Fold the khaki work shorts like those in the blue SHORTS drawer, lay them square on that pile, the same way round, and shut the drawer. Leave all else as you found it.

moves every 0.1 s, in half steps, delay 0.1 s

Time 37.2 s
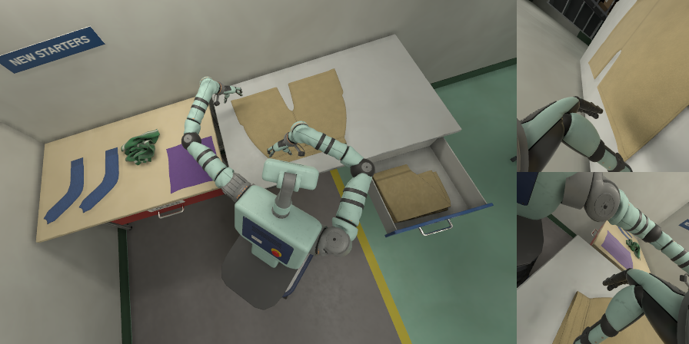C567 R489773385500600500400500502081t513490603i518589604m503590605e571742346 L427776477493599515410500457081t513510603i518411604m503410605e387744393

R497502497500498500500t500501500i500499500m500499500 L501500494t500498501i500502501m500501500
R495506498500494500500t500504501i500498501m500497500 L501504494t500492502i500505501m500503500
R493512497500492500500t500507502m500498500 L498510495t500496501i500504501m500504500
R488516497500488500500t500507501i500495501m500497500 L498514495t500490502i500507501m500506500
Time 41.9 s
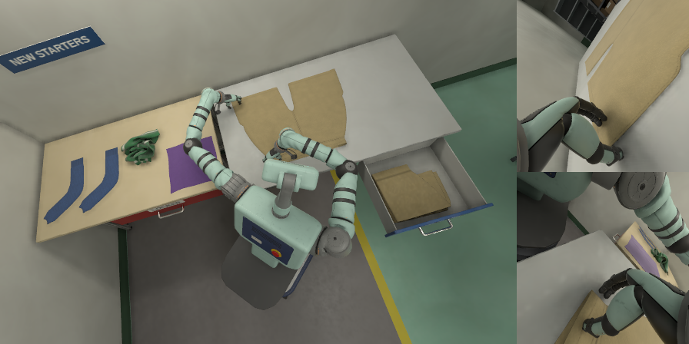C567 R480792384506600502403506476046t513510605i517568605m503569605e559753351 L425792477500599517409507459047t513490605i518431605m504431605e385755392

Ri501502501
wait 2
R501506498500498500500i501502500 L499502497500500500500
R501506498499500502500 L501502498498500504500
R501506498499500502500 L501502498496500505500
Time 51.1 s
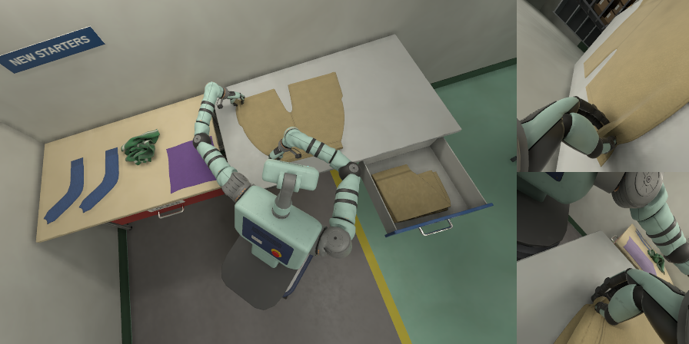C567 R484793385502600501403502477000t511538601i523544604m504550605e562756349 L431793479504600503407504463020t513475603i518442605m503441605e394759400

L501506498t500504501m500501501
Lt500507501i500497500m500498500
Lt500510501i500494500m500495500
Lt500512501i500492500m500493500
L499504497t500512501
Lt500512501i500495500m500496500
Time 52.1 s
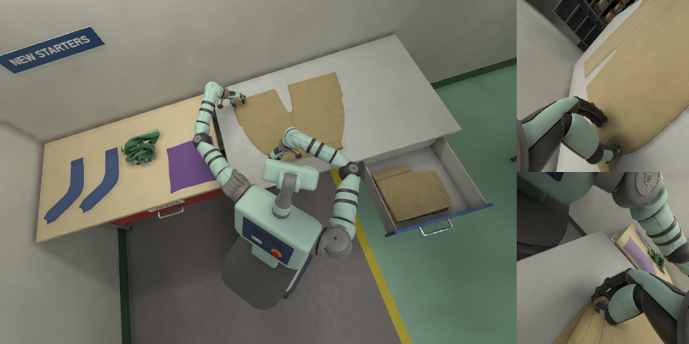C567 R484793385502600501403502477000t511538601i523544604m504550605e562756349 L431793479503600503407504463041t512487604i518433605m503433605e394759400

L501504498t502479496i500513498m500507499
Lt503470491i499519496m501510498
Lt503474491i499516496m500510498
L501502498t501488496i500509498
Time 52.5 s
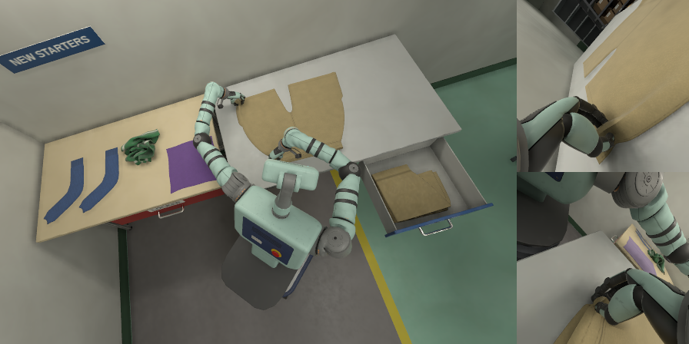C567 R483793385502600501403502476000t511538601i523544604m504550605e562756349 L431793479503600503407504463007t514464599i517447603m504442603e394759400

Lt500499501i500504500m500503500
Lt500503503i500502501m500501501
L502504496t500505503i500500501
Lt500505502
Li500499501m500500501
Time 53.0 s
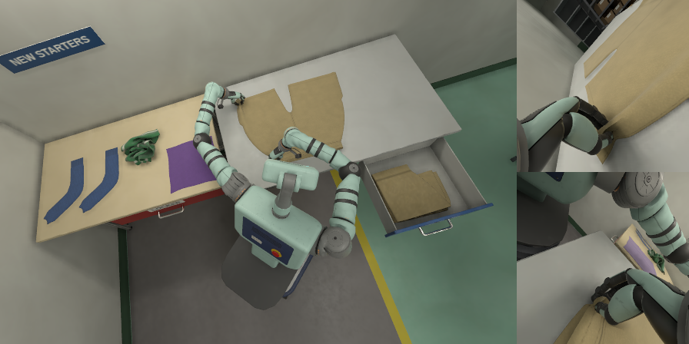C567 R483793385502600501403502477000t511538601i523544604m504550605e562756349 L431793479504600503407505463009t513468602i517448604m503445604e394759400

Lt500506502i500497501m500499501
Lt500510502i500494501m500497501
Lt500512502i501493501
L501504498t500512502i501493501m500497501
Lt500512502i501494501m500498501
Lt500509502i500498501m500501501
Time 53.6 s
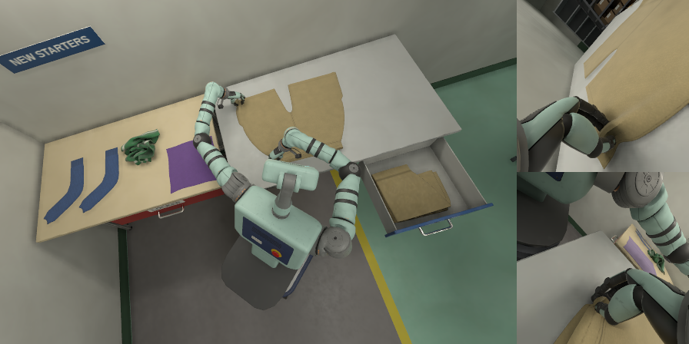C567 R484793385502600501403502477000t511538601i523544604m504550605e562756349 L432793479503600503407504464020t513475603i518443605m503442605e394759401

Lt500506502i500497501m500499501
Lt501497500i500502500m500501500
Lt501490498i500506499m500503499
Lt502483495i499511497m500506498
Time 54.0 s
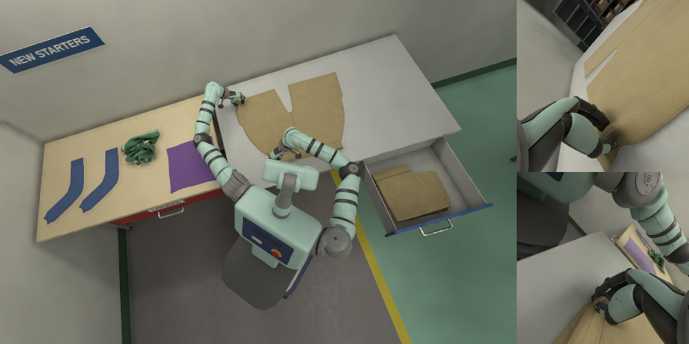C567 R483793385502600501403502477000t511538601i523544604m504549605e562756349 L431793479503600503407504463019t513474604i518443605m503442605e394759401

L501504498t503477491i499516495m500509497
L503502499t503479490i499515494m500509497
L501502498t503481491i499515495
L501504498m500506498
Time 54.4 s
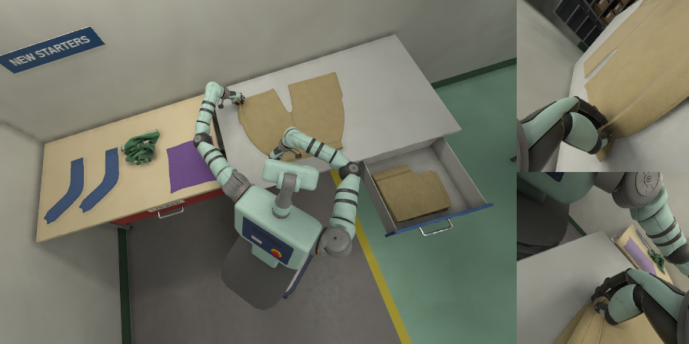C567 R483793385502600501403502477000t511538601i523544604m504549605e562756349 L432793479503600503407504464002t512463600i517449603m503448603e395759401

Lt504483492i500514495m501507498
L501504498t505482491i500515494m501508498
L503504499
Lt505481490i500516493m500509497
hold
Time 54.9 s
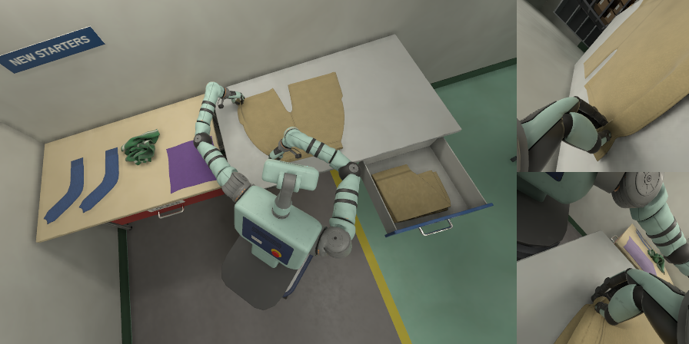C567 R483793385502600501403502477000t511538601i523544604m504549605e562756349 L432793479504600503407505464000t511462601i517450604m504449604e395759401

L502504496
L502504496t504480490
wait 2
Li497516493m500509496
Lt503480489
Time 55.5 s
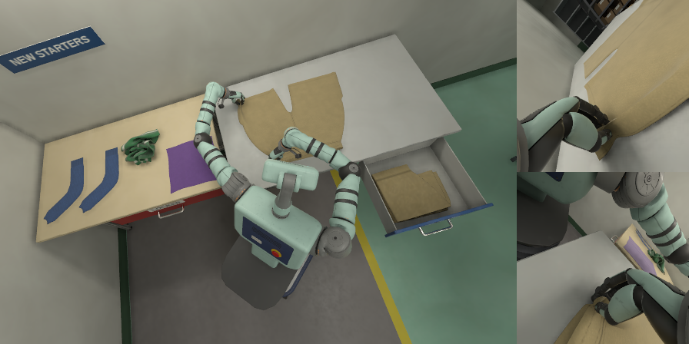C567 R483793385502600501403502477000t511538601i523544604m504550605e562756349 L432793479504600503407505464000t512462601i518450604m503450604e395759401

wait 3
R501502498 L501498498
R503498499 L503488499501500503500
R503494497499502502500 L507476499502498505500i499517492
R503488497 L510464498504498506500
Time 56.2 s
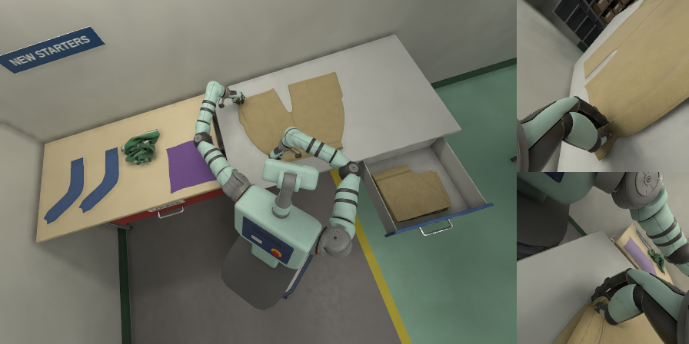C567 R484793385502600500403502477000t511538601i523544604m505550606e562756349 L433792479502600503407503463000t512462601i517450604m503450604e395759401

R504482495498502504500 L512454497505498504500
R504480495498502504500 L513452495505498504500
R503482497500502504500 L515452496505498504500
R505482498 L516454498505498504500
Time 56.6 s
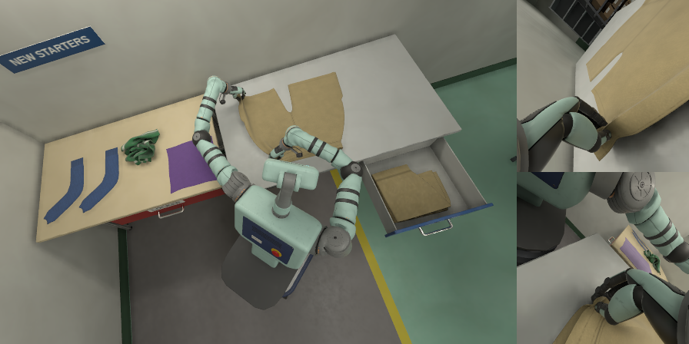C567 R484789385500600500402500478000t511538601i523544604m505550606e564755349 L435782480498600507407501462000t512462601i515450604m503450604e395754401

R505482498498502504500 L518456499505498504500
R505482498 L519458497505498504500
R506482496500500504500m499488494 L521458496505498502500
R506482496500500504500 L523458497507498503500
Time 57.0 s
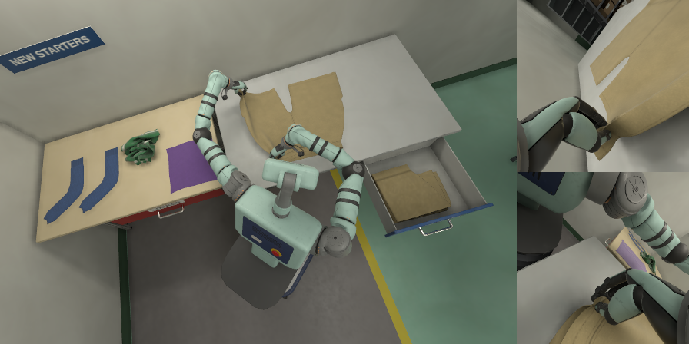C567 R485786385497600499402497479000t511538601i523544604m504550606e565754349 L439773480495599510408499461000t512462601i515450604m503450604e397750402

R508482497498500504500t505520490 L525458498507498503500
R508482497498500504500t506520490 L527458499506498501500
R508482497500500504500 L529460498506498501500t505479489
R508482497500500504500t506520489m502487494 L529462498507498503500
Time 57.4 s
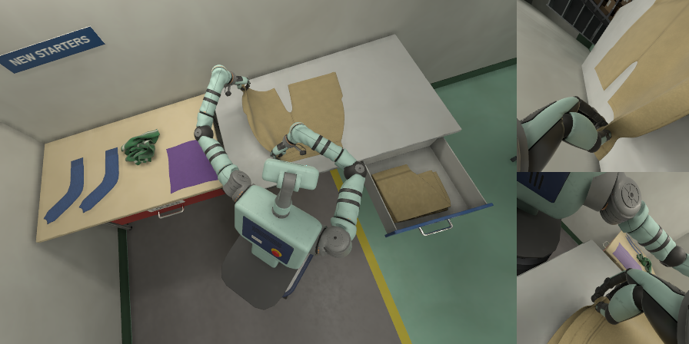C567 R487782385493600499402493480000t510539601i522544603m502550606e567753348 L446763481493599515409499459000t511462601i515450604m503450604e400747405

R506484496498500505500i494487494 L531464499507498503500
R508484497498500505500 L533466499506498501500i502518493
R510484498500500504500 L533468499506498501500
R509484495500500504500t506521489 L536468498505498502500i500518492m500509496
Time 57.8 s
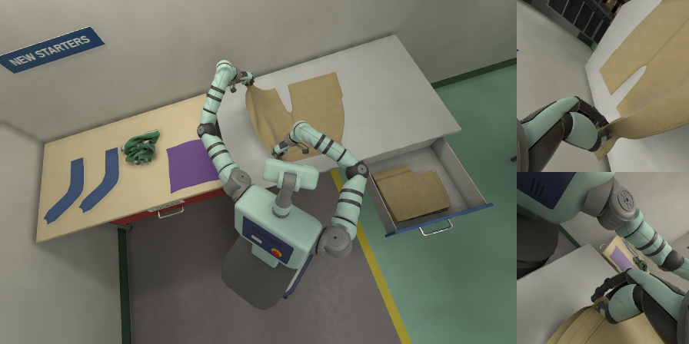C567 R488779385490599498403489480000t510539601i522544604m502550606e569753347 L453756481491598520409500457000t514462602i520451605m504451604e405746407

R509484495499500506500 L538470499505498502500t502478488m500509496
R509486495499500506500 L538472499505496502500
R509486495498500505500m502486494 L538476499505498502500i501518492
R508488497498500504500i494486493 L533478499506498501500
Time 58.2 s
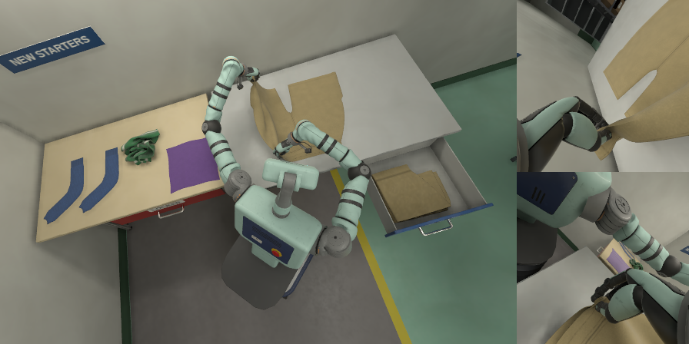C567 R490776385485599496403485480000t510539601i522544604m503550606e571753346 L461751482488597523410499456000t512462602i514450605m503452604e411744410

R506490496500500504500 L525484498
R504492495 L519488497502498501500
Ri497484492
L502496496502500501500
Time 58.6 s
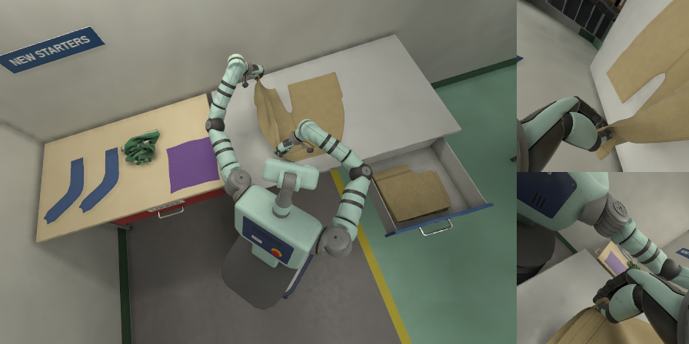C567 R491775384483599496404483480000t508539601i518545604m504551607e572753346 L466749482487596524411500454000t512462602i514450605m503452604e414744412

L499496497
hold
hold
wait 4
B502499500
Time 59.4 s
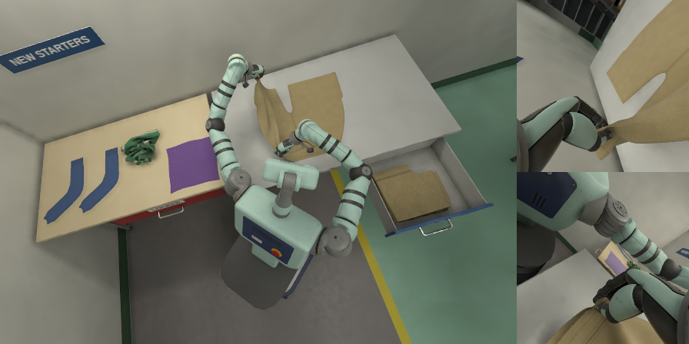C567 R491775385483599496404483480000t508539601i518545604m504551607e572753346 L465749483487596525411500455000t512462602i514450605m503452604e414744411

B508494500
B518485500
B528477500
B536471500
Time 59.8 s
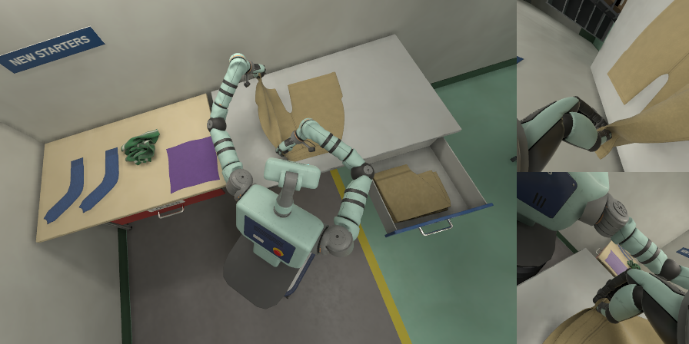C567 R497775386484599497403484480000t508539601i518545604m504551607e581754348 L471749484488596525411500455000t512462602i514450605m503452604e424744415

B542466500
B546463500
B547462500
B545464500
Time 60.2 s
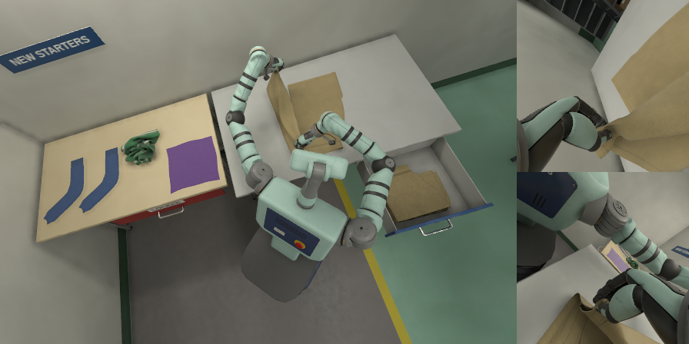C567 R518775393483599496404483480000t508539601i518545604m504551607e599754354 L493749491487596525411500455000t512462602i514450605m503452604e442744420

L498494495500500500500 B541467500
B535472500
B527479500
B517487500
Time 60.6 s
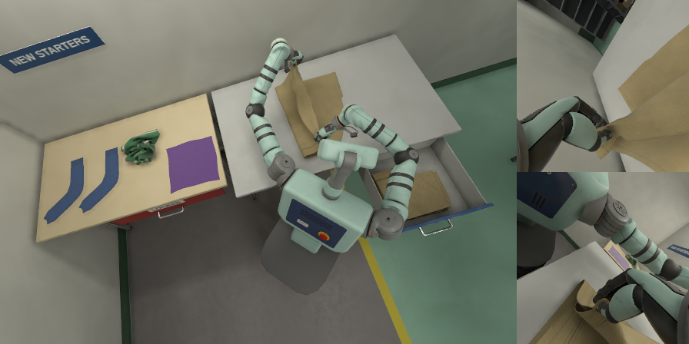C567 R542775401483598496404483480000t508539601i518545604m504551607e624753363 L517749499487596524411499455000t512462602i514450605m503452604e466743428

hold
hold
hold
hold
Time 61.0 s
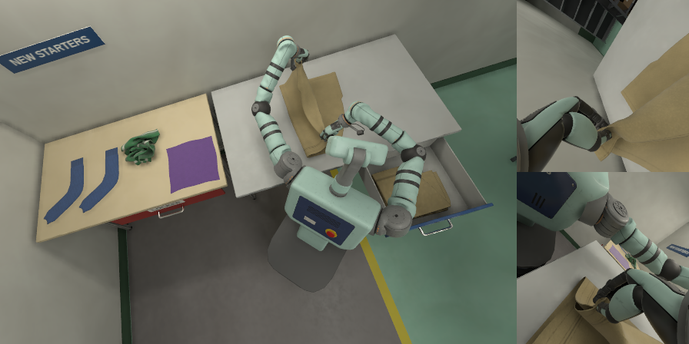C567 R545775402483599497404483480000t508539601i518545604m504551607e626753363 L519749500487596525411500455000t512462602i514450605m503452604e468743429

hold
hold
hold
hold
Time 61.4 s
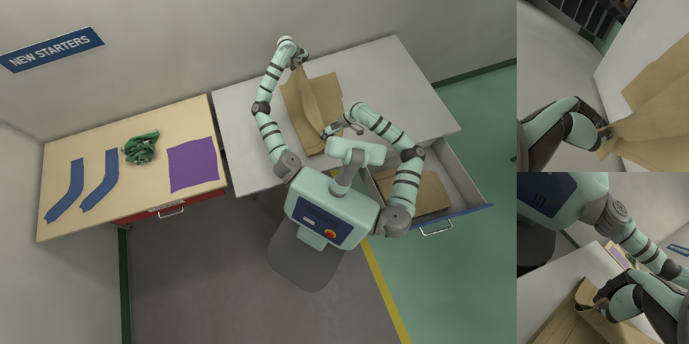C567 R545775402483599496404483480000t508539601i518545604m504551607e626753363 L520749500487596524411499455000t512462602i514450605m503452604e469744429

hold
hold
hold
hold
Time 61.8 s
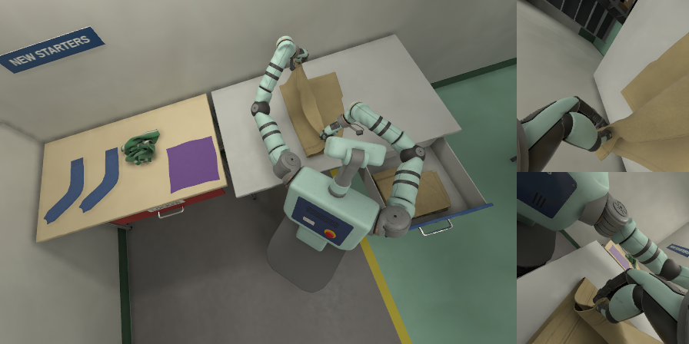C567 R545775402483599496404483480000t508539601i518545604m504551607e626753363 L519749500487596524411500455000t512462602i514450605m503452604e469744429

hold
R502496496 L506498496
R504498495501500503500 L514500498
R507498494500500504500 L524504500501500503500
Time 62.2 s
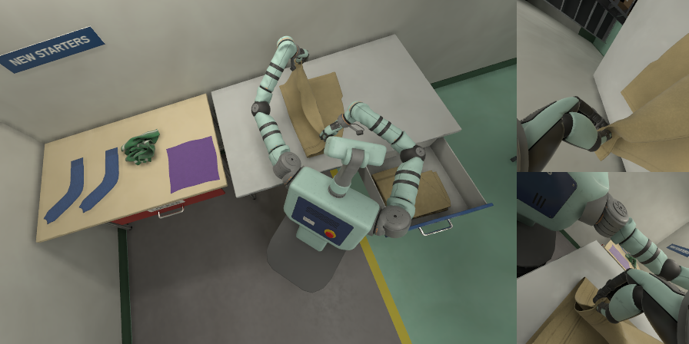C567 R545775402483598497404482480000t508539601i518545604m504551607e626754363 L521749500487596524411500455000t512462602i514450605m503452604e470744429

R510498493498500505500 L532508501
R510500491499500506500 L537510501503498503500
R510502491499500506500 L537512501502498505500
R512502492499500506500 L537514501
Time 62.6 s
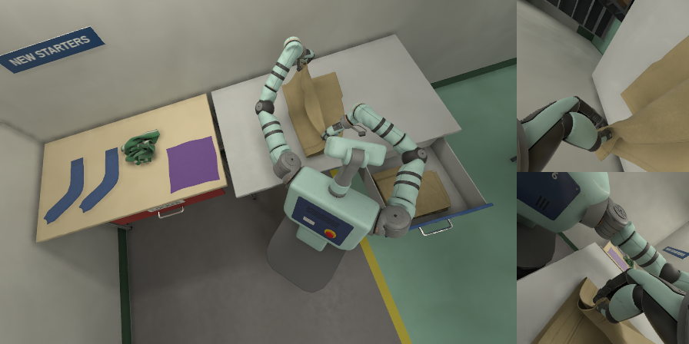C567 R547776401478598496405478480000t508539601i518545604m504551607e629757361 L528753501484595525411497454000t512462602i514450605m503452604e475745431

R511502494499500506500t508521489 L539516502501500503500
R511502496497500507500 L536518503
R511502496497500507500 L534518502501500503500
R510502493499500506500m500485492 L532520501501498503500
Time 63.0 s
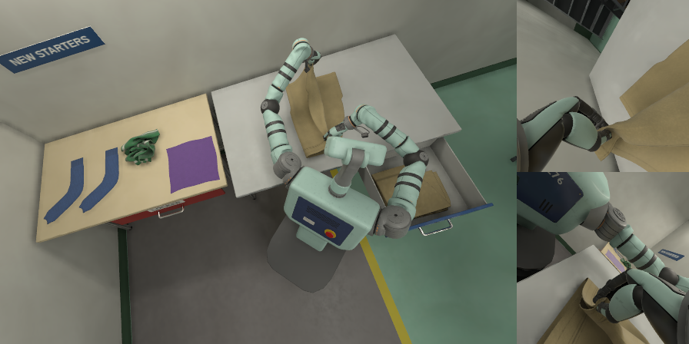C567 R549777400474596494406473481000t508539601i518545604m504551607e631759360 L535757502482595525411495454000t512462602i514450605m503452604e480747433

R510502493499498506500 L531520503501498503500
R511504496499498506500 L530522502501500503500
R510506498499500506500t509522488i498483491 L530524502499500502500
R509506495499500508500m504485493 L529526504499498502500
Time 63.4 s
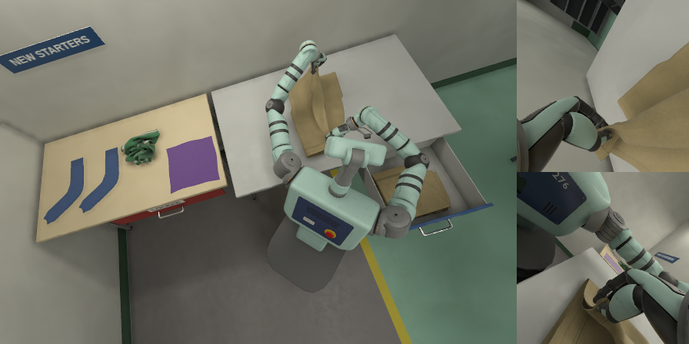C567 R552778400469595493407468480000t507539601i518545604m500550607e633764358 L543764504480595524412493453000t512462602i514450605m503452604e487749434

R509508495499500508500 L528528501501498503500
R511508496499500506500 L528530501501500503500
R510506498499500506500 L525530502499500502500
R508506497499500506500 L522528501
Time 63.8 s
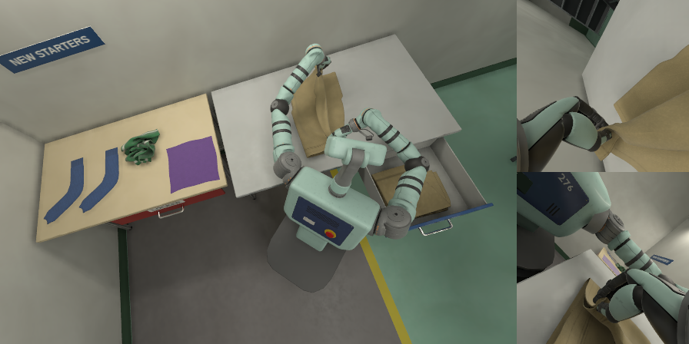C567 R554781400463593493409462481000t508540601i518545604m503551607e634768356 L549771505478595523412491453000t512462602i514450605m503452604e492752435

R508506497498500505500 L519524502499500502500
R505504498498500504500 L513518501
R503502497 L510510498
R502500496 L503504497
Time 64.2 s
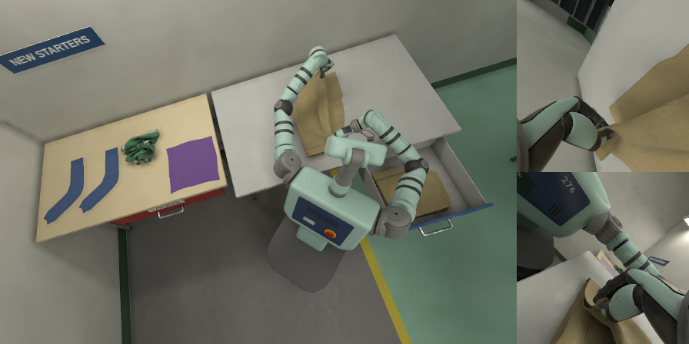C567 R555782400461591492410460481000t508540601i518545604m503551607e635770355 L552776506477595523412490453000t512462602i514450605m503452604e495754435

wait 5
L500494496
hold
hold
hold
R503500497 L503502497499498502500
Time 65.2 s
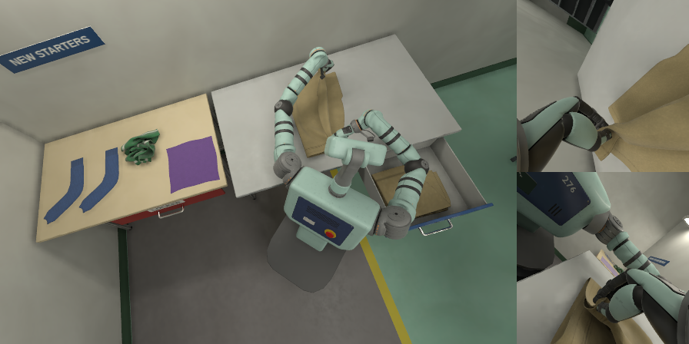C567 R555782400461592492410460481000t508540601i518545604m503551607e635770355 L552776506477595523412490453000t512462602i514450605m503452604e495754435

R503504497 L506512496
R505508498 L510522498499500502500
R507512499 L512528499499500502500
R509514500 L513530499
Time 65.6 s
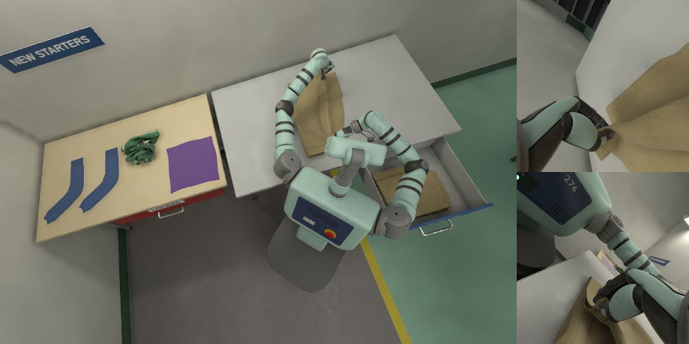C567 R555784400461592491410460481000t508540601i518545604m503551607e635772355 L554781507476595522413489452000t512462602i514450605m503452604e498756435

R508512497 L512528499501498503500
R506508496 L510522498
R505506498 L506516496499500502500
hold
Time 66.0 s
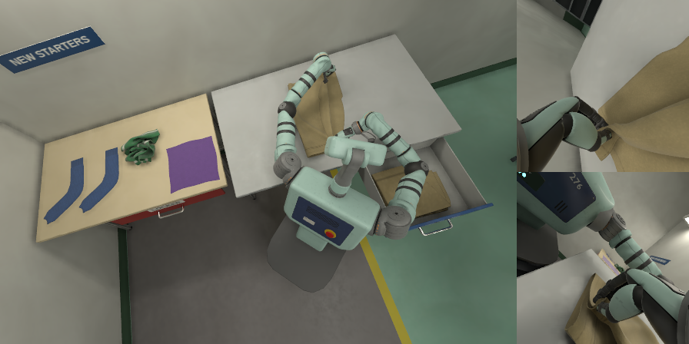C567 R557787400461592492410460481000t508540601i518545604m503551607e636773354 L556787507474594521414487451000t512462602i514450605m503452604e500758434

L502498496
hold
hold
R502496496501500498500t508521489 L502496496501500498500
R502494496502500496500t507514493i498488494m501488494 L502496496502502496500t503485493i503514494m501505498
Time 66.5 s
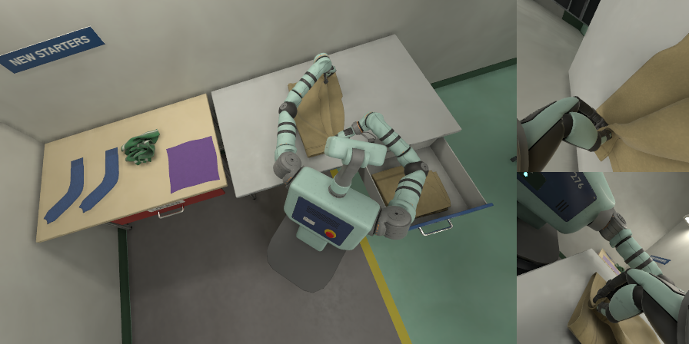C567 R557788400461592492410460481000t508540601i518545604m503551607e636773354 L557788507474594521413487452000t512462602i514450605m503452604e500758434

R501494498502500495500t505497501i499501499m500498497 L502494495502502495500t502502500i503502499m501497500
R503494499502500495500t505491503i500503501m500498498 L502494495504502495500t501510502i502498500m501497501
R503494497501500494500t506484503i501510501m500504498 L502494496504502495500t500517503i501492501m501491501
R503494497501500494500t507489503i500506501m501500499 L502494496502502495500t500513502i501495501m500496501
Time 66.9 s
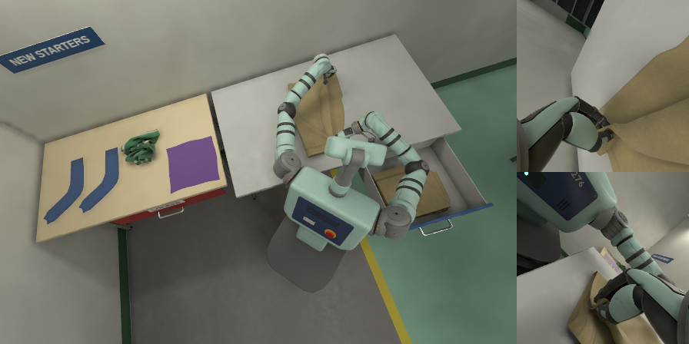C567 R558787401465593493409464481004t509533603i518548605m503551606e636771354 L557788507478595523412491453006t513468603i517449605m503449605e498760434

R507494499502500496500t504486501i500510500m501506499 L503496497502502495500t500511501i501493501m500493501
R512496499502500496500t501497500i500502500m500502500 L508496497504500495500t500502500i500499500m500499500
R520496500502500495500t499495500i500506500m500507500 L514496498507500494500t500505500i500494500m500494500
R525496502501500492500t498500500i500501500m500502500 L519494497510502493500t500501500i500499500m500499500
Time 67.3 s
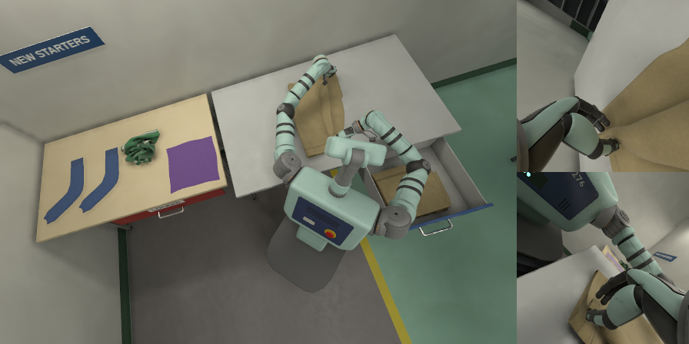C567 R560787401468595494407468480022t514521605i518556605m504555605e637769354 L559788508482595526412496453024t513479605i518443606m504443606e497761434

R527496503501500492500t499494500i500506500m500507500 L521494498510502491500t500506500i500494500m500494500
R527494503501500492500t499499500i500501500m500501500 L522494499511502490500t500501500i500499500m500499500
R525492502501500492500t500494500i500506500m500506500 L522494499511502490500t500505500i500495500m500495500
R525492502502500490500t500499500i500501500m500501500 L521492496511500490500t500501500i500499500m500499500
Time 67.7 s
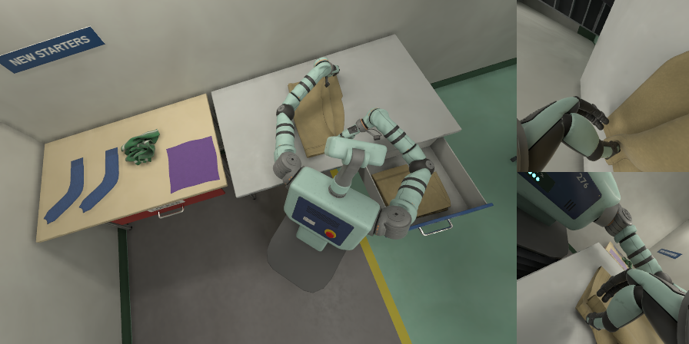C567 R565787402473596494406473480030t513518605i518561606m504561605e638767354 L563787508488594533411504454032t513483605i518439606m504438606e497762434

R523486502502502490500t500495500i500505500m500506500 L519490496511500490500t500504500i500496500m500496500
R522480499501504492500t500499500i500501500m500501500 L519488496511500490500t500501500i500499500m500499500
R521476498501506492500t500496500i500504500m500504500 L519482491512500488500t500503500i500497500m500497500
R518472499503506493500t500498500i500501500m500501500 L520474489512500488500m500499500
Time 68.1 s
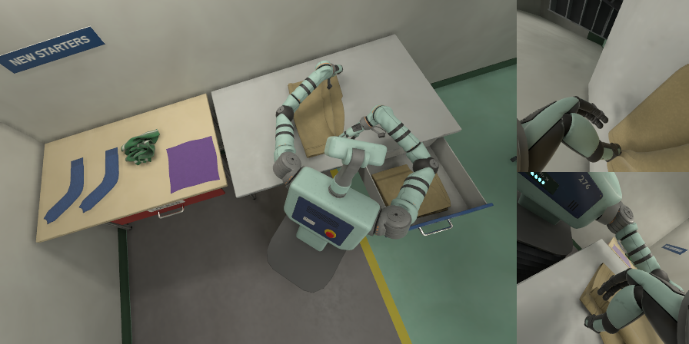C567 R571784403481598496404480482037t513515605i518564606m504565605e641761353 L569786508496591541412517455038t513486605i518435606m504435606e495765433

R514470498502506495500t500497500i500503500m500503500 L516472489509500491500t500503500i500497500m500498500
R512470497501508494500 L513472490508500492500
R510476498500506496500 L510476491508500492500m500498500
R505482498501504498500 L508482492505500494500
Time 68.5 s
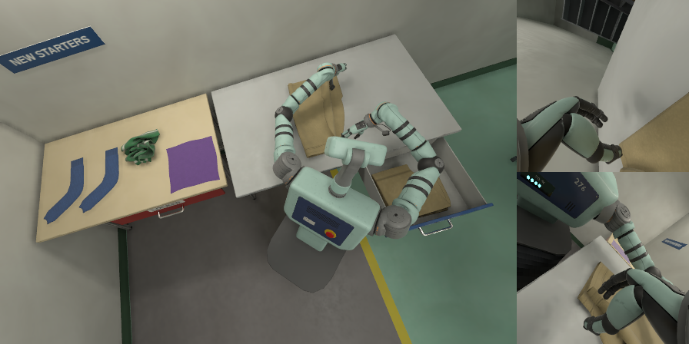C567 R575778403485599498402485487043t512512605i518567606m503567605e643756352 L573780507502588548414526457043t513488605i518433606m503433606e494765433

R503488497501502498500 L504488495
hold
L500496496
R499498497
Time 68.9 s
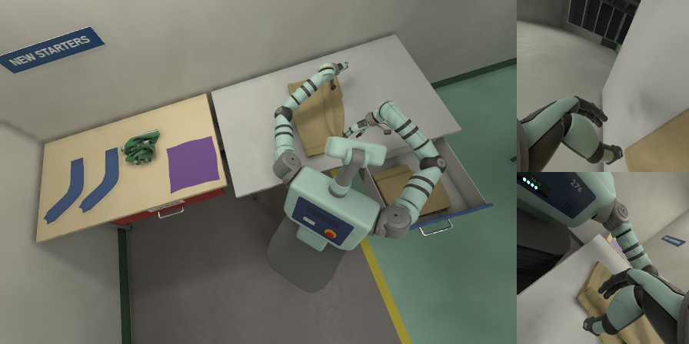C567 R575776403486599498402486488043t512512605i518567606m503568605e643755352 L573779507504587549414528457044t513489605i518433606m503432606e494765433

Rt500498500i500502500m500502500 L498496495500502500500t500502500i500498500m500498500
R495498502502502496500 L494494489498504499500
R489496506501506492500t500498500 L488490482495504496500t500502500
R480496511503510488500t500496500i500504500m500504500 L482488472490508493500t500505500i500496500m500496500
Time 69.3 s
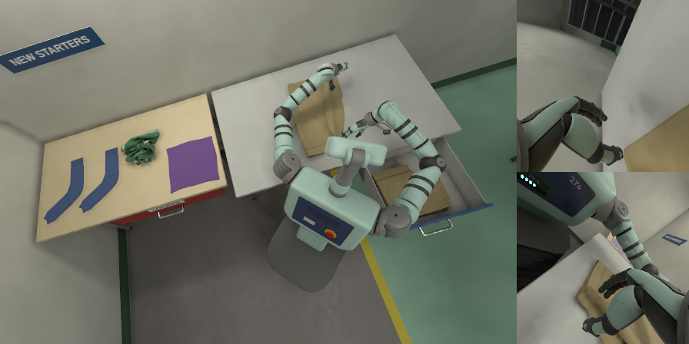C567 R574777405489599499401489490047t512510605i518569606m503569605e642754353 L572778505506588547414529459047t512490605i518431606m503431606e492766433

R475496517505512485500t500497500i500502500m500502500 L473486466486512492500t500503500i500498500m500498500
R471498520504512480500t500493500i500507500m500506500 L471486463485512489500t500507500i500493500m500493500
R469496521504514480500t500497500i500503500m500503500 L470488460483512488500t500503500i500497500m500497500
R471496522504514480500t500492500i500507500m500507500 L470490458484512491500t500507500i500493500m500493500e459496493
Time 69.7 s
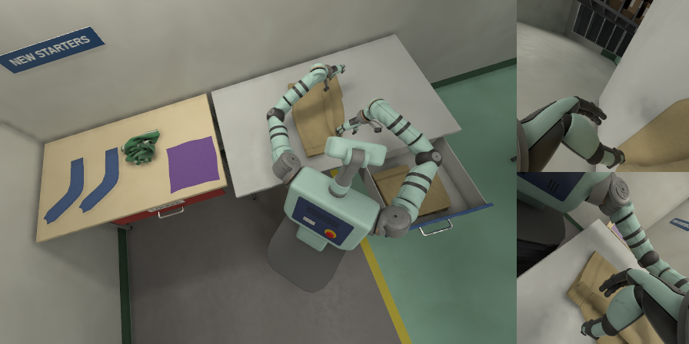C567 R568777410503600502400503500057t512505605i518575606m503574605e636748358 L566776497517591537413531463058t512496605i518425606m503425606e482766432

R473498521505512483500t500496500i500504500m500504500 L472490459486512492500t500503500i500497500m500497500
R474498519505510485500t500492500i500507500m500508500 L475492463486512492500t500508500i500492500m500492500
R477498518504508486500t500496500i500504500m500504500 L476494465488510492500t500504500i500496500m500496500
R481498518505508489500t501494500i500506500m500506500 L477494468492508494500t500507499i500493499m500493499
